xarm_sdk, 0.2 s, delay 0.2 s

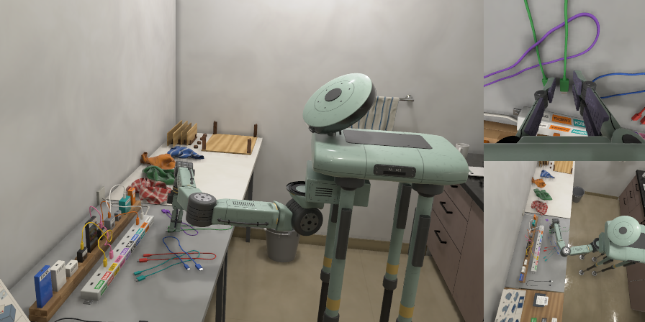R 741 -206 848, 14 5 -99, -33 94 0, 30. Base. Camera 281 1556 1734, 10 -94 -31, -99 -12 4
arm.set_servo_cartesian([741.2, -206.5, 848.5, 179.8, 8.4, -160.8])
arm.set_gripper_position(214)
base.move(0.0, 0.0, 0.0)

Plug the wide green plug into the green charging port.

arm.set_servo_cartesian([742.2, -206.0, 841.6, 179.9, 8.4, -160.8])
arm.set_gripper_position(2)
